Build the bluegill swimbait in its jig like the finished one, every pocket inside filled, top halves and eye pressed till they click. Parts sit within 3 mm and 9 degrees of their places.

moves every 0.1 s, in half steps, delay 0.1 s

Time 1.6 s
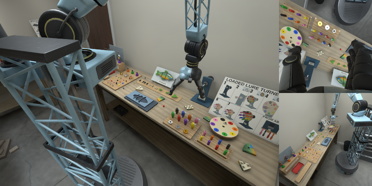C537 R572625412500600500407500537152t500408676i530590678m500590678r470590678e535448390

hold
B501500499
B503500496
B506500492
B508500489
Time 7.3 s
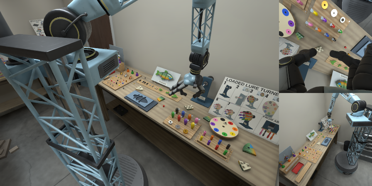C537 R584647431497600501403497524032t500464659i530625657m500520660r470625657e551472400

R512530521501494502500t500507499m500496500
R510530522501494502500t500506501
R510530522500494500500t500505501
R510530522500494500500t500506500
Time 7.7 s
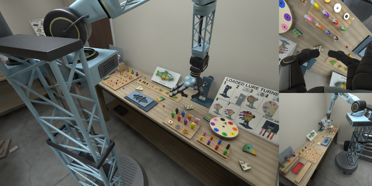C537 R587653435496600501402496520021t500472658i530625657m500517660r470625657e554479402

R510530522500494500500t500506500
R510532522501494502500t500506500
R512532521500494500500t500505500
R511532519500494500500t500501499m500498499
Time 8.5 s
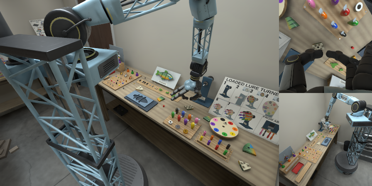C537 R591666444494600500401494512008t500481657i530623658m500513659r470623658e558494406

R510532522502496499500
R509532520500496500500
R510530518500496500500i500502498r500502498
R508528518500496500500
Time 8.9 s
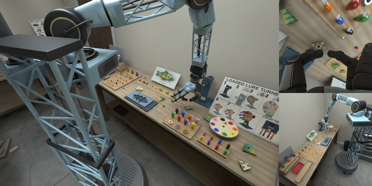C537 R593673448493600500401493509012t500481658i530622659m500516660r470622659e559502408

R507528517i500504496r500504496
R505526513500498500500
R507524512
R505524509500498500500
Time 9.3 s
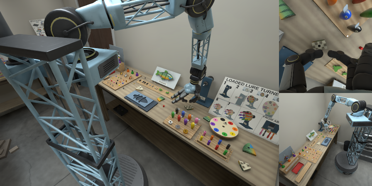C537 R594678451493600500401493508012t500481658i530622659m500516660r470622659e560508410

R505524509502498499500
R502522504
R501518502
R500510500
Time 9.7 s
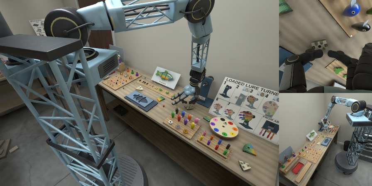C537 R595683452493600501400493507012t500481658i530622659m500516660r470622659e560513410

hold
hold
hold
R500524500
R500546500
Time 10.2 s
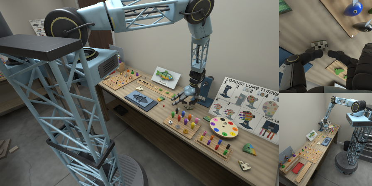C537 R595683452493600501400493507012t500481658i530622659m500516660r470622659e560514411

R497550499
R501528502
R500514500
R498506501
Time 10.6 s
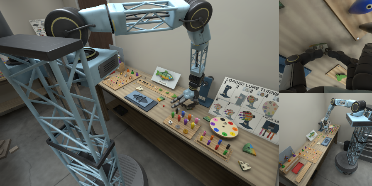C537 R595691452493600501400493507012t500481658i530622659m500516660r470622659e561521411

R486506512
R472504524t500500501e492496534
R462504535e489496543
R461504537e488496541
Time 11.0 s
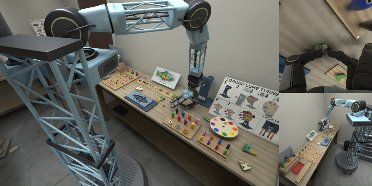C537 R592692455494600501400494507012t500481657i530622659m500516660r470622659e559519417

R474504523e493500524
Re498504505
R496504502499500503500
hold
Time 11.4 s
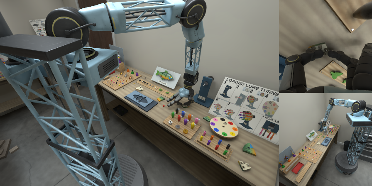C537 R588692459494600501400494507011t500482657i530622659m500516660r470622659e558519420

hold
R497488499501494502500t500499502
R498472496501488502500
R500458496500478500500t500500501
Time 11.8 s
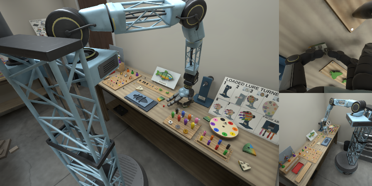C537 R588690459493600501400493504012t500481658i530622659m500516660r470622659e558517419

R500458496500472500500t500500499
R499470498500478500500
hold
hold
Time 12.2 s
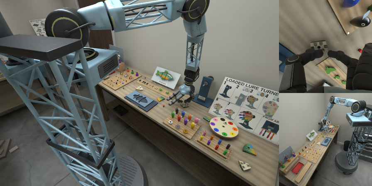C537 R588683458494600500401494489012t500481658i530622659m500516660r470622659e558511417

hold
hold
R504524500
R507544501
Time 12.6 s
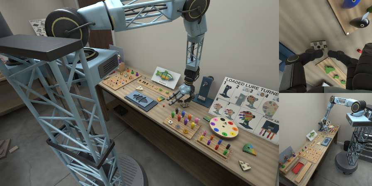C537 R588684458494600500401493489012t500481658i530622659m500516660r470622659e559513417

R504548500
R503528501500500500500
R500514500
R501506502
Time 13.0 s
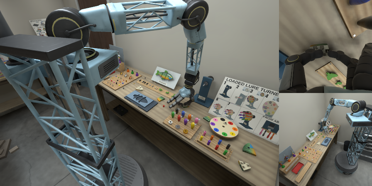C537 R589691458493600499401493489012t500481657i530622659m500516660r470622659e559520417

R506506506
R508506510t500500501
R508506510
hold
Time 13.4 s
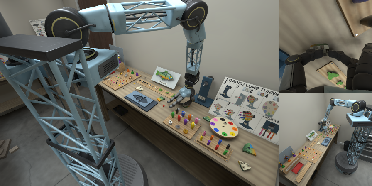C537 R590691459494600500401494489011t500482657i530622659m500517660r470622659e559520418

hold
Rt500498502
Rm500500501
R498498501499498503500
R499482498499492503500t500497502
R501466497498484501500
R500454496500472500500t500499500
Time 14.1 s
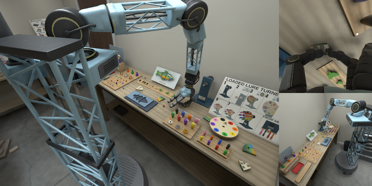C537 R590689459493600499401493486013t500481659i530622659m500517661r470622659e559518417

R498462496500474500500t500501499
hold
R500496500499496503500m500500499
hold
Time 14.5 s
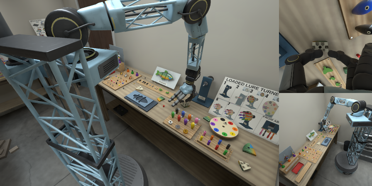C537 R590683459494600498404493473013t500481658i530622659m500517661r470622659e559514415

R500500500500500500500
hold
hold
R498524501
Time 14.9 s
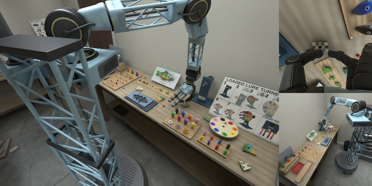C537 R590683459493600498404493472012t500481658i530622659m500517660r470622659e559514415

R497546499
R497548499
R501528502
R500512500
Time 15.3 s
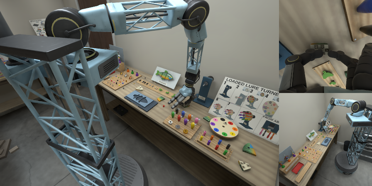C537 R590691459493600498404493472012t500481658i530622659m500517660r470622659e559521416

R497508499
R503508505
R508508510
Rm500499501
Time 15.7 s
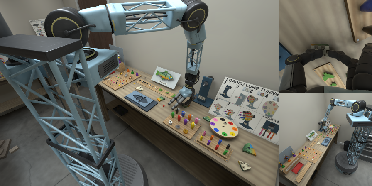C537 R591691459494600498404494473012t500482657i530622659m500517659r470622659e559521417

hold
Rt500499501
hold
hold
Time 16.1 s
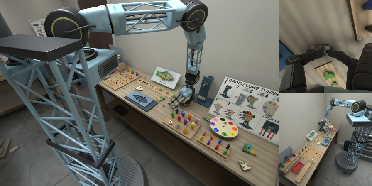C537 R592691460494600498404494473012t500482657i530622659m500517660r470622659e559522417

R504478507500498500500t500494501m500502500
R509450511501498497500t500489502m500507500
R516426521503496494500t500488501m500510500
R515426524502494492500t500493500m500507500
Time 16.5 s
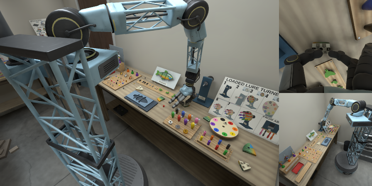C537 R593685462496600499404496472022t500476658i530622659m500521660r470622659e559514417

R512450518501496493500
R507480508
R500498500500500500500
hold
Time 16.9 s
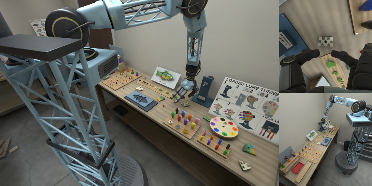C537 R595677465500600499405500469032t500471658i530622659m500526660r470622659e557508419

Rt500501500
hold
hold
R499502503
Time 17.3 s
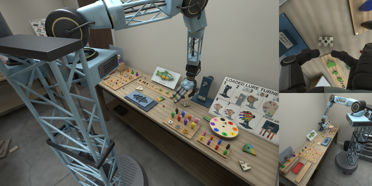C537 R595677465500600500405500469032t500471658i530622659m500526660r470622659e557508419

hold
R498500501
hold
hold
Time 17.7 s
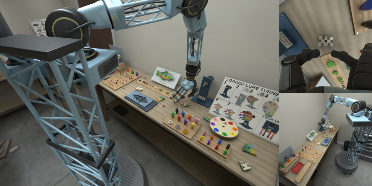C537 R595677465500600500405500469032t500472658i530622659m500526660r470622659e557508419

R500500500
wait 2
R500498500
Re498498501
hold
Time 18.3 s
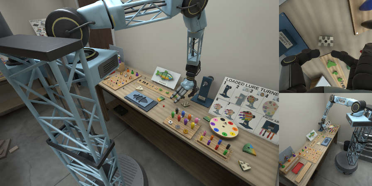C537 R595677465500600500405500469032t500472658i530622659m500526660r470622659e557508419

Re499502498
Re498502496
Re497502495
Re497502495
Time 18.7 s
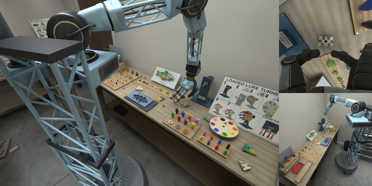C537 R595677465500600500405500469032t500472658i530622659m500526660r470622659e557508419

Re497502495
Re497502495
Re497502495
Re496504493
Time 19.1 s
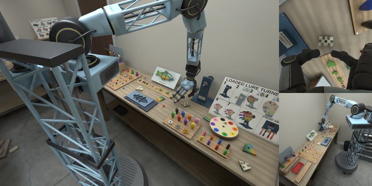C537 R595677465500600500405500469032t500472658i530622659m500526660r470622659e556509418

Re495506491
Re495506491
Re495504491
R500498500e493506492
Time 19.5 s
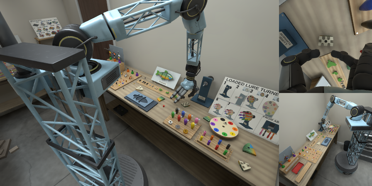C537 R595676465500600500405500469032t500472658i530622659m500526660r470622659e555510416

Re492508490
Re491508489
R500498500e491508489
Re491510489
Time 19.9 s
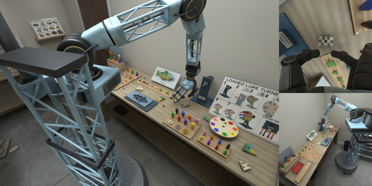C537 R595676465500600500405500469032t500472658i530622659m500526660r470622659e554511415

Re491510489
Re491510489
Re491510489
Re491512489
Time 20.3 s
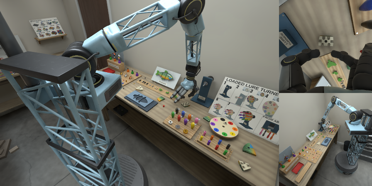C537 R595676465500600500405500469032t500472658i530622659m500526660r470622659e552513413

Re490512490
Re489512488
Re489512488
Re489512488
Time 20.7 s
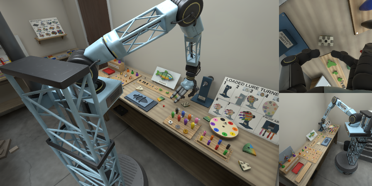C537 R595676465500600500405500469032t500472658i530622659m500526660r470622659e550516410

Re489514488
Re489514488
Re489514488
Re487514489
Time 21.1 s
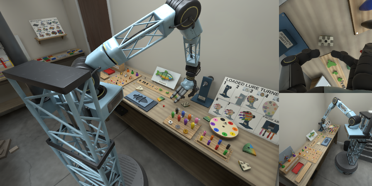C537 R595676465500600500405500469032t500472658i530622659m500526660r470622659e547518408

Re487516489
Re487516489
Re487516489
Re487518489
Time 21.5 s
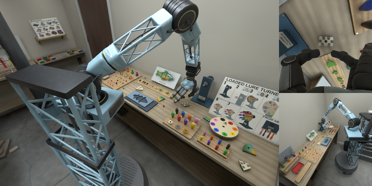C537 R595676465500600500405500469032t500472658i530622659m500526660r470622659e544521406

R500500500e486518487
Re486518487
Re485518490
Re485518490
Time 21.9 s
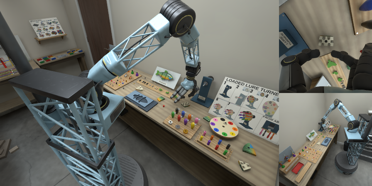C537 R595676465500600500405500469032t500472658i530622659m500526660r470622659e541525404

Re485520490
Re485520490
R500502500e485520490
Re485520490
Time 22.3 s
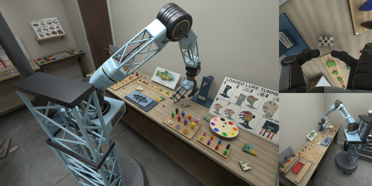C537 R595676465500600500405500469032t500472658i530622659m500526660r470622659e538528402

Re485522490
Re484522491
Re486518492
Re489516492
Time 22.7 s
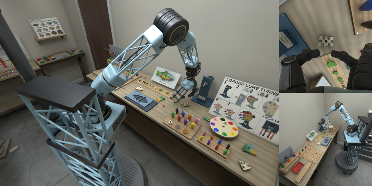C537 R595677465500600500405500469032t500472658i530622659m500526660r470622659e535532400

Re490514494
Re490514494
Re493514495
R500502500e494512497
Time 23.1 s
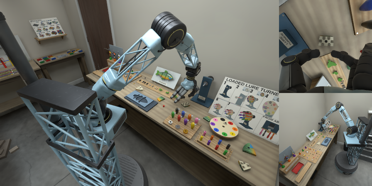C537 R595676465500600500405500469032t500472658i530622659m500526660r470622659e533535399

Re494510497
hold
Re496506497
hold
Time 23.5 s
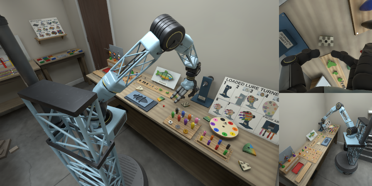C537 R595676465500600500405500469032t500472658i530622659m500526660r470622659e532536398

Re496508497
hold
hold
hold
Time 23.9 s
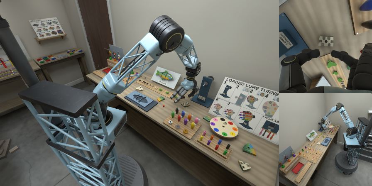C537 R595676465500600500405500469032t500472658i530622659m500526660r470622659e531537398

hold
R497518499
R496534497
R496546497
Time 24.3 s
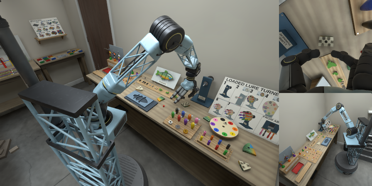C537 R594680465500600500405500469032t500472658i530622659m500526660r470622659e533539398

R499544498
R498542496
R499540498
R498534501
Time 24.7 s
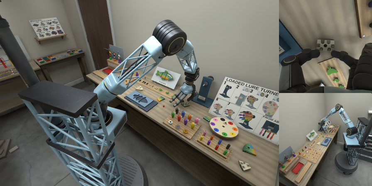C537 R594688464500600500405500469032t500472658i530622659m500526660r470622659e536543400

R498526501
R500514500
hold
hold
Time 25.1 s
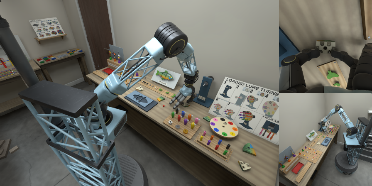C537 R594692464500600500405500469031t500472657i530622659m500526660r470622659e537545401

hold
Rt500499501
hold
Rm500501501
Rt500502501i500503498m500498501r500503498
Rt500504500m500496500
Rt500505500m500495500
Rm500501500
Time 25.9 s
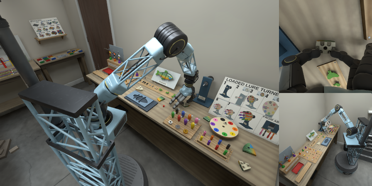C537 R594692464500600500405500469025t500474658i530624657m500523660r470624657e537544401

Rt500499500m500499500
Rt500503498i500496503m500492497r500496503
Rt500507496i500493506m500485493r500493506
Rt500510495i500492506m500482491r500492506
R497498499500502500500i500492506r500492506
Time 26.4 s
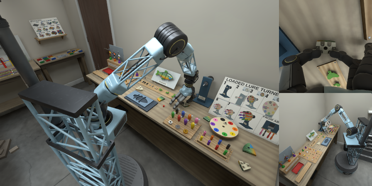C537 R594692464500600500405500469024t500475657i530618662m500522659r470618662e537544401

R487484501500508500500t500511495i500492506m500481491r500492506
R468470504500518500500i500492505r500492505
R440466511500534500500i500492505r500492505
R417472516500550500500t500512494i500492505r500492505
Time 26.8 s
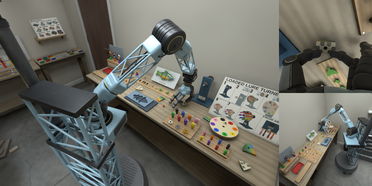C537 R588687465500600500402500482024t500475658i530608669m500522660r470608669e532539402

R401478520498564501500i500492505r500492505
R399480519498574501500i500492504r500492504
R399484519498582501500i500491504r500491504
R400486518500584500500
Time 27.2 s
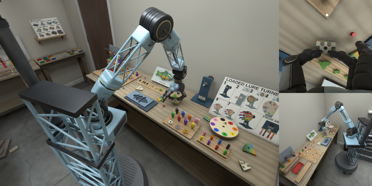C537 R568683469501600500405501531024t500475658i530598674m500522660r470598674e518527411

R402488517501586502500
R404488516499586503500
R408490516499586503500
R409492518498586501500
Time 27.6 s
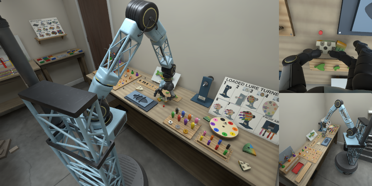C537 R549681473500600500440500580024t500475658i530595675m500522660r470595675e503519420

R407492517498586501500
R407492517498586501500
R407494517498584501500
R408494516500580500500
